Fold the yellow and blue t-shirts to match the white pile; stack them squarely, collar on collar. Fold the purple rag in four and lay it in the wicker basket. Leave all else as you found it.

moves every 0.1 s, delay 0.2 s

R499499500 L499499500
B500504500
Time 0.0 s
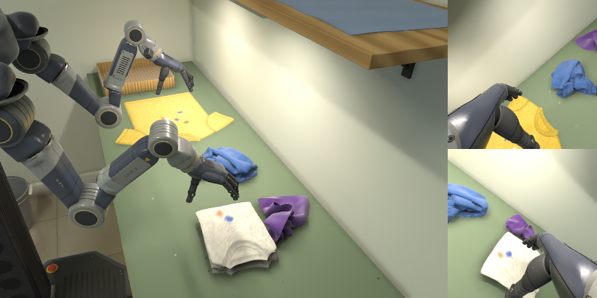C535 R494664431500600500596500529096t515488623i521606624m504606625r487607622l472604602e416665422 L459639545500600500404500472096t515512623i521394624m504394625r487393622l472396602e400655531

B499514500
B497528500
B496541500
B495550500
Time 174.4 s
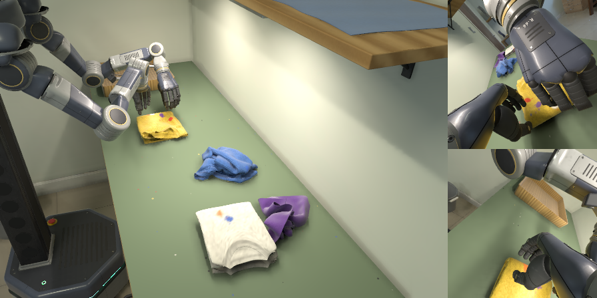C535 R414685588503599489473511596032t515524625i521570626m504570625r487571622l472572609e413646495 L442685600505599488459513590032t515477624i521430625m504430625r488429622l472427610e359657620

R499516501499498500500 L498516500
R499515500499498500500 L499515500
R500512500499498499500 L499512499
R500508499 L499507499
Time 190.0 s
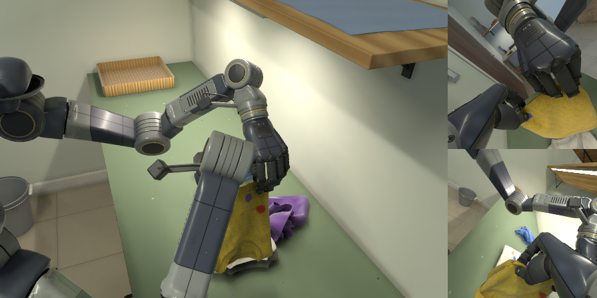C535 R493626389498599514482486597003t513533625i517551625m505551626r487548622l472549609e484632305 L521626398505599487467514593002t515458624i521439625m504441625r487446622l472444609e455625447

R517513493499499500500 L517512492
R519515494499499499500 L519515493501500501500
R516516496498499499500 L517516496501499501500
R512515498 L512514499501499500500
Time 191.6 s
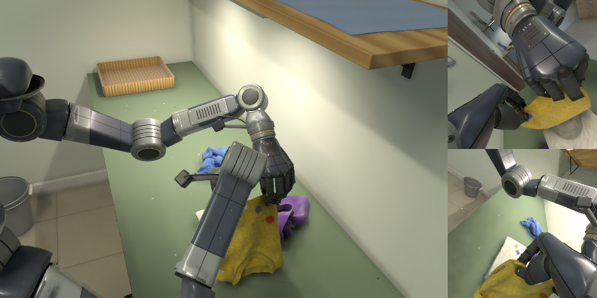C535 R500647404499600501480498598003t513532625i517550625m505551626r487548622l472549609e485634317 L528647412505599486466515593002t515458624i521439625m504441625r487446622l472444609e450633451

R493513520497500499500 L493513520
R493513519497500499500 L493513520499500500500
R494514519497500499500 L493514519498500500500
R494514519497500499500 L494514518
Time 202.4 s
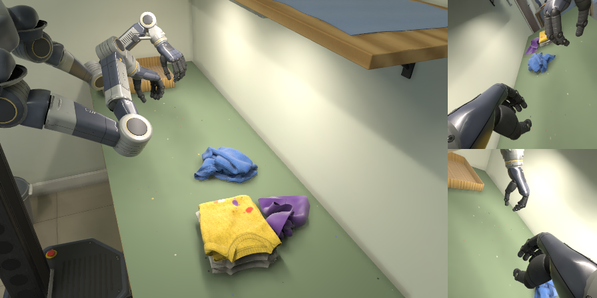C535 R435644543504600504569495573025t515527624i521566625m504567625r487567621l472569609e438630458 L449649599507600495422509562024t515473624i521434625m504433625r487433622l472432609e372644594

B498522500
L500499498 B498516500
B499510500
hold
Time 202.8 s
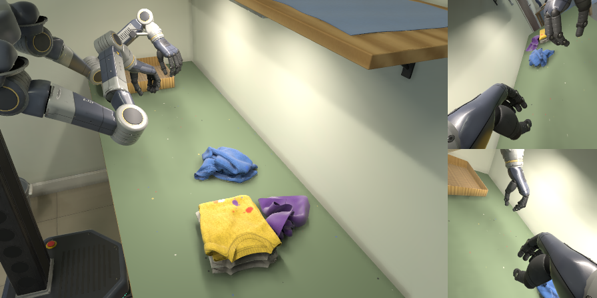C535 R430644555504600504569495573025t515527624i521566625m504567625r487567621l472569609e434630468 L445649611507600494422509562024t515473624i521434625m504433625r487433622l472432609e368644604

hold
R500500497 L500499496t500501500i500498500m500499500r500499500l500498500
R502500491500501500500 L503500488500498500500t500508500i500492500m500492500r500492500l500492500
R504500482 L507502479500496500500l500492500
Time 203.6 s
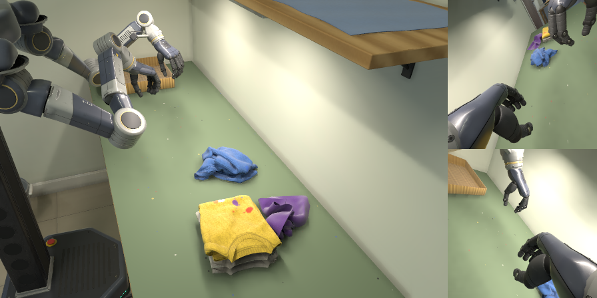C535 R433644546504600504570494571025t515527624i521566625m504567625r487567621l472569609e434634459 L449650601507600496418508556039t515480624i521426625m504426625r487425622l472424609e370649599

R512504459500503500500e492511463 L519507457500492500500
R512504459499503500500e489512463 L519508458501492500500
R512505459499503500500e485512463 L519508459501492500500
R512505459500503500500e481512463 L519508460500492500500
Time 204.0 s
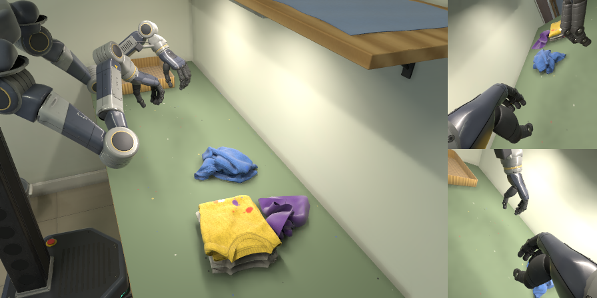C535 R438646528504600504574494567025t515527624i521566625m504567625r487567621l472569609e430639442 L458653581506600497411507545040t515481624i521426625m504426625r487425622l472423609e374652592

R513505459500503500500e478512465 L519508461500492501500
R513505459499503500500e476511467 L518509463500492501500
R514506458500502500500e472511468 L519510464500492500500
R515507458500502500500e468512470 L519510465501493500500
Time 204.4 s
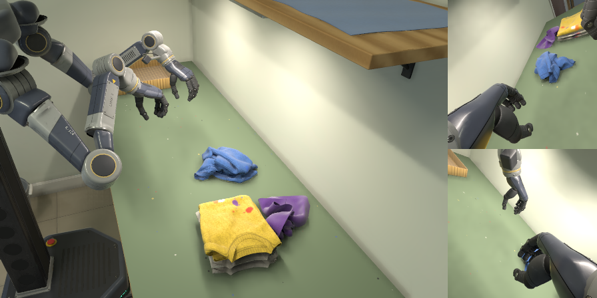C535 R444648510504600504577494564025t515527624i521566625m504567625r487567621l472569609e420645426 L466657563504600498406505534040t515481624i521426625m504426625r487425622l472423609e379652585

R517508459500502499500e467512474 L520511467501494500500
R518509459e466511478 L521512469500493499500
R519510459501501499500e467510482 L520513470500493500500
R519510461e471508486 L520512472500494500500
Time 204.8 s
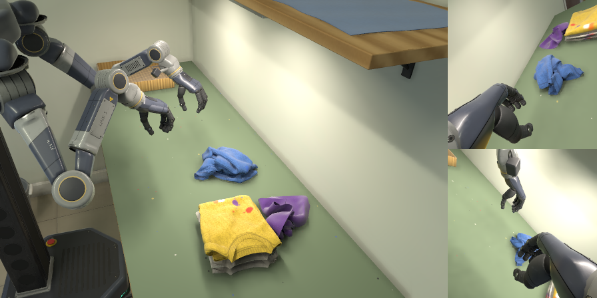C535 R452652491505600504578493562025t515527624i521566625m504567625r487567621l472569609e404650414 L476663548504600499403504523040t515481624i521426625m504426625r487425622l472423609e386650578

R516508468500501499500e479505491 L516510478500495500500
R511505477500501499500e486502495 L511507486500497499500
R505503488e494501497 L505504494500498499500
L500501499
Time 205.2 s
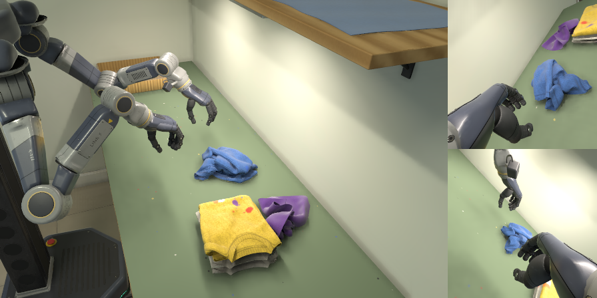C535 R460656475507600506579491560025t515527624i521566625m504567625r487567621l472569609e394653409 L484668537503600500401503515040t515481624i521426625m504426625r487425622l472423609e392647572

R499499501
hold
hold
hold
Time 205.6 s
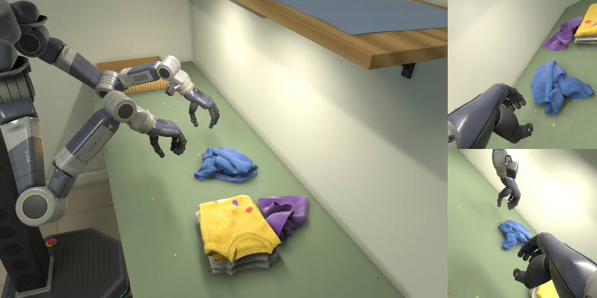C535 R461656473507600506579491560025t515527624i521566625m504567625r487567621l472569609e394653409 L485669536504600500401504514040t515481624i521426625m504426625r487425622l472423609e392648571

R498499502 L498499501
L498499502
hold
hold
R499499501
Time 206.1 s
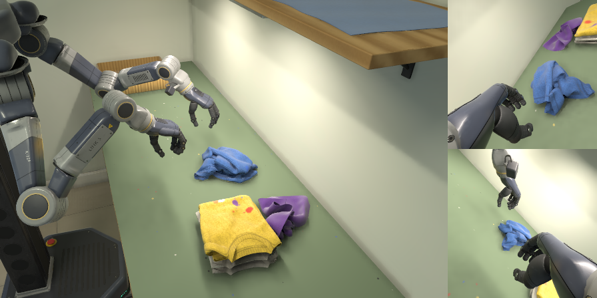C535 R461656473507600505579491560025t515527624i521566625m504567625r487567621l472569609e394653409 L485668536504600500401504514040t515481624i521426625m504426625r487425622l472423609e392648572

hold
L499500501499502499500t500505500i500495500m500495500r500495500l500495500
L499500501498504497500
L498500501497506494500
L498501501495509491500
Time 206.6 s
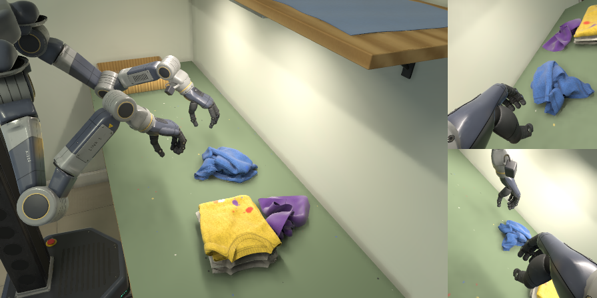C535 R461656474507600506579491560025t515527624i521566625m504567625r487567621l472569609e394653409 L485669536506600498402506516047t515484624i521423625m504422625r487421622l472419609e391649572

L499503501494511489500
L500503500494512489500
L501504500494511489500
L501505500494511489500
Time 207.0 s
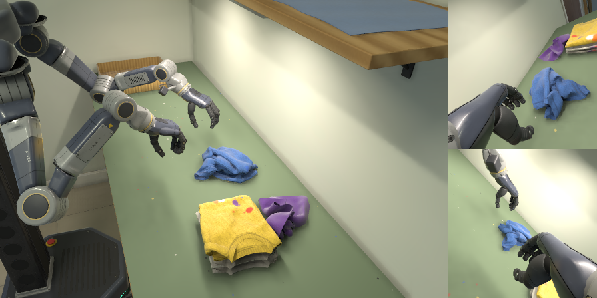C535 R461656474507600506579491560025t515527624i521566625m504567625r487567621l472569609e394653409 L485670535519597488407522531049t515485624i521421625m504421625r487420622l472419609e384654574

L501506499495511490500
L502506498495511490500
L502506498494512489500
L502507498494512489500
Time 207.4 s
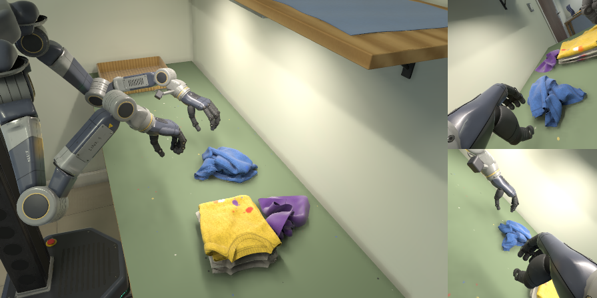C535 R461656474507600506579491560025t515527624i521566625m504567625r487567621l472569609e394653409 L487672534532592476419539543050t515485624i521421625m504421625r487420622l472419609e378657576

L503507499494511489500
L504507498494511489500
L504508497495512490500
L504508497495512489500
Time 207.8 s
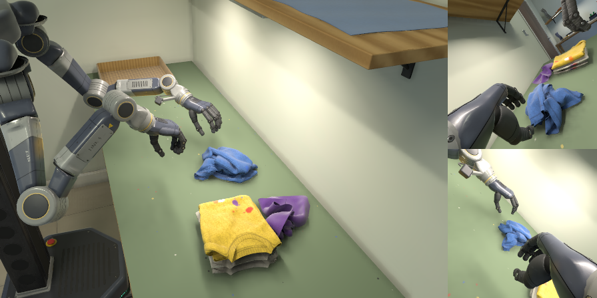C535 R461656474507600506579491560025t515527624i521566625m504567625r487567621l472569609e394653409 L489675533541583461435556552050t515485624i521421625m504421625r487420622l472419609e377658575

L504507496495509491500
L505507494497504495500
L506508493499502498500
L507510491500501499500
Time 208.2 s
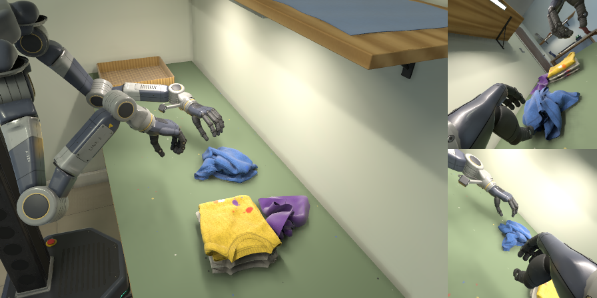C535 R461656474507600505579491560025t515527624i521566625m504567625r487567621l472569609e394653409 L492679531545575451449566555050t515485624i521421625m504421625r487420622l472419609e382656572

L508511489
L509512489
L508511490
L507507492
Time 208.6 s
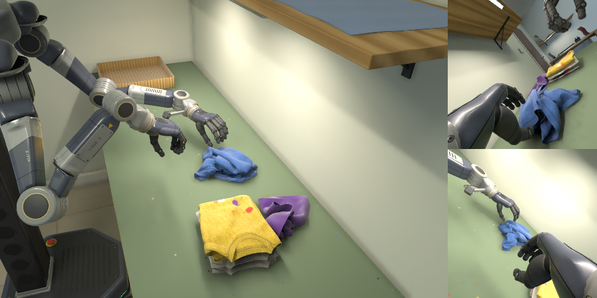C535 R461656474507600505579491560025t515527624i521566625m504567625r487567621l472569609e394653409 L496684526545574450450567555050t515485624i521421625m504421625r487420622l472419609e387653568

L504504495
hold
hold
hold
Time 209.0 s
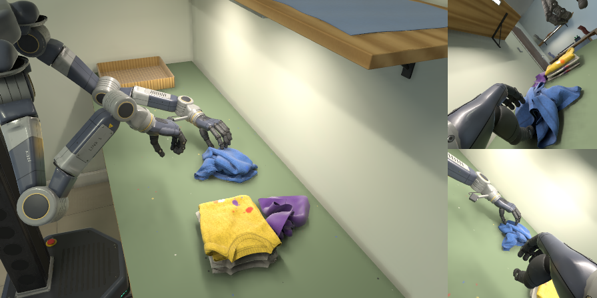C535 R461656474507600506579491560025t515527624i521566625m504567625r487567621l472569609e394653409 L499687523545574450450567555050t515485624i521421625m504421625r487420622l472419609e390651566

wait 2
Lt500494500i500505500m500505500r500505500l500505500
hold
Li500505500m500505500r500505500l500505500
Lt500496500i500505500m500505500r500505500l500505500
Lt500497500i500505500m500505500r500505500l500505500
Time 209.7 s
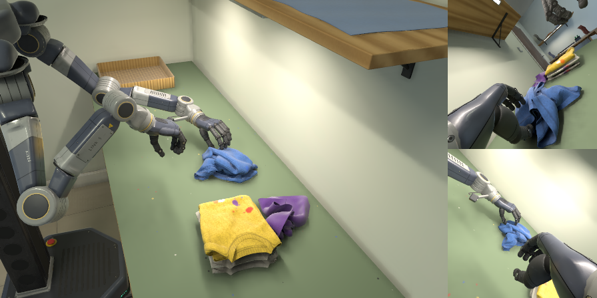C535 R461656474507600506579491560025t515527624i521566625m504567625r487567621l472569609e394653409 L499687523545574450450567555040t515481624i521426625m504425625r487424622l472423609e390651566

Lt500497500i500505500m500505500r500505500l500505500
Lt500497500i500505500m500505500r500505500l500505500
Lt500496500i500505500m500505500r500505500l500505500
Li500505500m500505500r500505500l500505500
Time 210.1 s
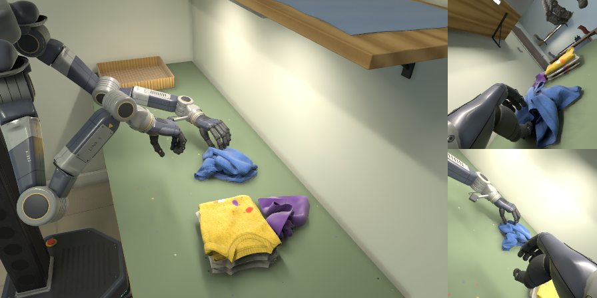C535 R461656474507600506579491560025t515527624i521566625m504567625r487567621l472569609e394653409 L499687523545574450450567555031t515477624i521431625m504431625r487430622l472429609e390651566

Lt500496500i500505500m500505500r500505500l500505500
Lt499496500i500505500m500505500r500505500l501505500
Lt499496500i500505500m500505500r500505500l501505500
Lt500495500i500505500m500505500r500505500l500505500
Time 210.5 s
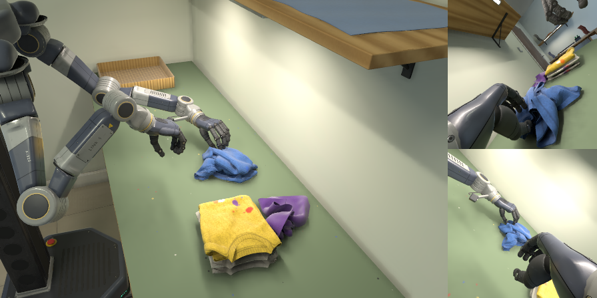C535 R461656474507600506579491560025t515527624i521566625m504567625r487567621l472569609e394653409 L499687523545574450450567555021t516473624i521438625m504437625r487437622l472435609e390651566

Lt500495500i500505500m500505500r500505500l500505500
Lt500495500i500505500m500505500r500505500l500505500
Lt500495500i500506500m500505500r500505500l500505500
Lt500495500i500506500m500505500r500505500l500505500
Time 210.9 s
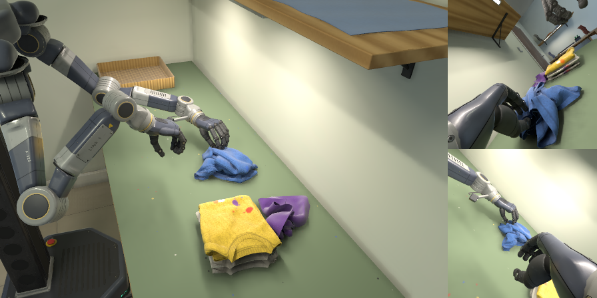C535 R461656474507600506579491560025t515527624i521566625m504567625r487567621l472569609e394653409 L499687523545574450450567555009t515467624i521444626m504443626r487443622l472441609e390651566

Lt500495500i500506499m500506500r500506500l500505500
Lt500495500i500506499m500506500r500506500l500505500
Lt500494500l500504500
Lm500504499
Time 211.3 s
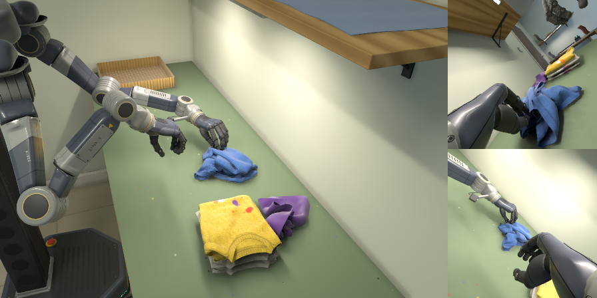C535 R461656474507600506579491560025t515527624i521566625m504567625r487567621l472569609e394653409 L499687523545574450450567555000t515464625i522449626m504449626r487449622l472448609e390651566

Lt501489497i499505498m500505498
Lt502482494i498508497m500506497
Lt502478491i498509496m501507496
hold
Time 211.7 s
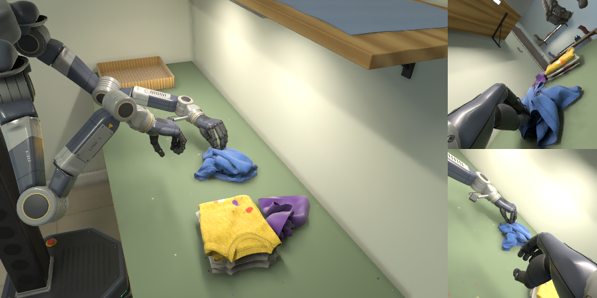C535 R461656474507600506579491560025t515527624i521566625m504567625r487567621l472569609e394653409 L499687523545574450450567555000t515462626i521454624m504452626r487453622l472451609e390651566

Lt503479492
hold
hold
L498493501501500501500
L496486501502500502500
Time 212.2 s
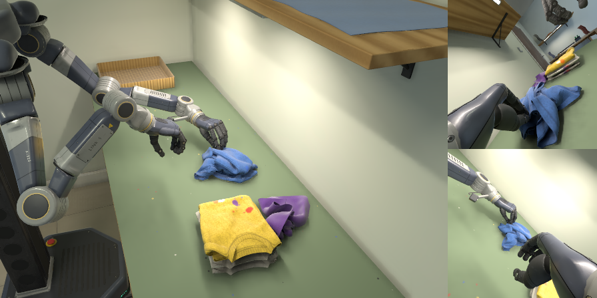C535 R461656474507600506579491560025t515527624i521566625m504567625r487567621l472569609e394653409 L499687523545574450450567555000t514461625i519453624m504452626r487453622l472451609e390651566

L495479502503500502500
L493475501503500503500e495500514
L492473502503499503500e494500516
L490473503502498502500e493501514
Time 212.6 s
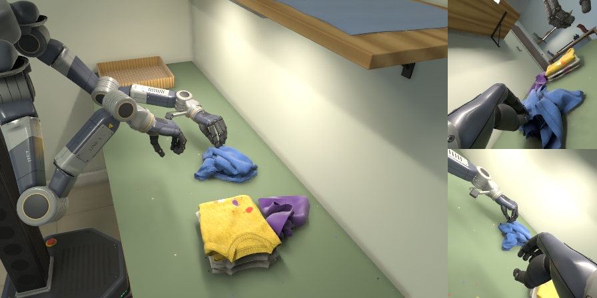C535 R461656474507600506579491560025t515527624i521566625m504567625r487567621l472569609e394653409 L497680524543577453448563558000t514461625i519453624m504452626r487453622l472451609e388652570

L489474504501498502500
L489474505502498502500
L489475506502498502500
L488475507501498502500
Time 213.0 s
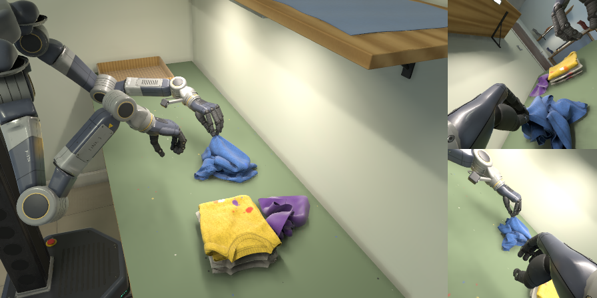C535 R461656474507600506579491560025t515527624i521566625m504567625r487567621l472569609e394653409 L493669525541581457444559558000t514461625i519453624m504452626r487453622l472451609e384653576

L486476507501499502500
L485476508502499501500
L485477509502498501500
L485478509502498502500
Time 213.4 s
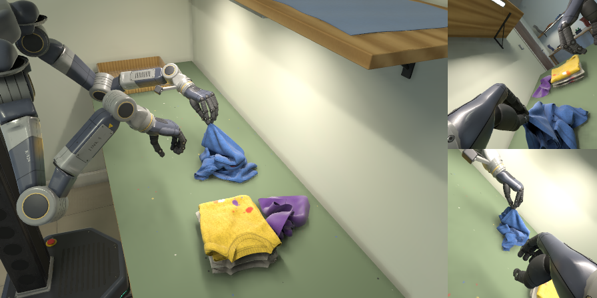C535 R461656474507600506579491560025t515527624i521566625m504567625r487567621l472569609e394653409 L488658529540583460441556558000t514461625i519453624m504452626r487453622l472451609e382653581

L487482507501498502500
L490487506
L494493504
hold
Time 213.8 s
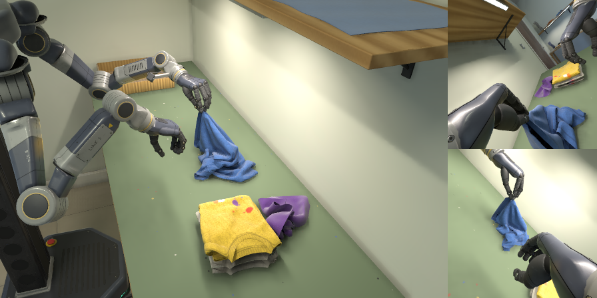C535 R461656474507600506579491560025t515527624i521566625m504567625r487567621l472569609e394653409 L482650532539585464438553558000t514461625i519453624m504452626r487453622l472451609e380653583

L499499500501500500500
hold
hold
hold
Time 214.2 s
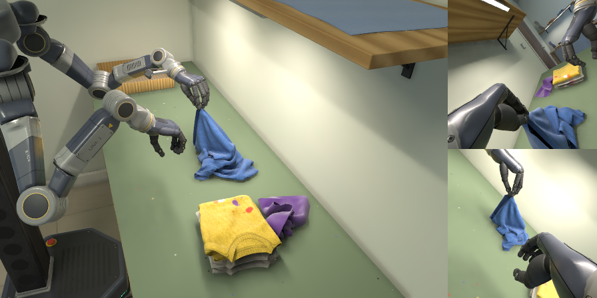C535 R461656474507600505579491560025t515527624i521566625m504567625r487567621l472569609e394653409 L482649533539585464438553558000t514461625i519453624m504452626r487453622l472451609e380653584

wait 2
R498499500501499499500t500496500i500505500m500504500r500505500l500505500 L494494502
R497498500501497499500t500487500i500513500m500513500r500512500l500513500 L490488505499499499500t503478492
R495496501502494498500t500483500i500517500m500517500r501513500l501515500 L485482509t503478491
R495494501502493497500r500513500 L481478511499498499500e493499510
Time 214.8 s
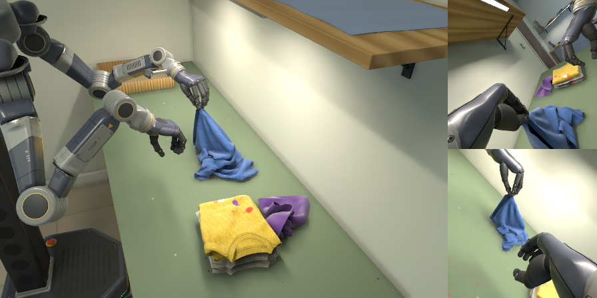C535 R461656474507600506578490561029t515525624i521569625m504569625r487570622l472572609e393653409 L480647533539585464438553558000t514461625i519453624m504452626r487453622l472451609e379653584

R495494501502492497500 L480475511499498499500e493499510
R495495501503492498500l500503500 L481475510499499499500
R494495501503492498500 L481475509499499499500
R494494502503492497500 L481475509499498499500
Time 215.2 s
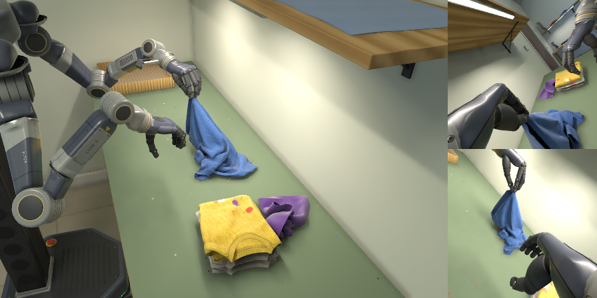C535 R459654474510599510571485569059t515510624i521584625m504584625r487584622l473585609e390654409 L473637538542583464437555555000t514461625i519453625m504452626r487453622l472451609e375653588

R494494502503493498500 L481474510499498499500
R494494502503493498500 L481474509499498499500
R494494503502492498500 L481474508
R494494503502492498500 L482474508499499499500
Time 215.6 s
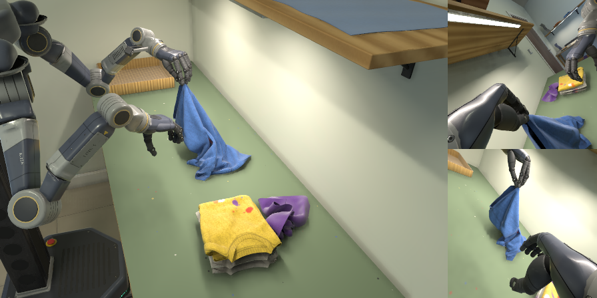C535 R457651475512598516561480576060t515509624i521584625m504584625r487585622l473587609e389654408 L465626542544582464437557552000t514461625i519453625m504452626r487453622l472451609e374652591

R494494503503492497500 L482474508499498499500
R494493503504492497500 L481474507499498499500
R494493503504492498500 L481474507498499498500
R494493503504492499500 L482474507498499497500e499492511
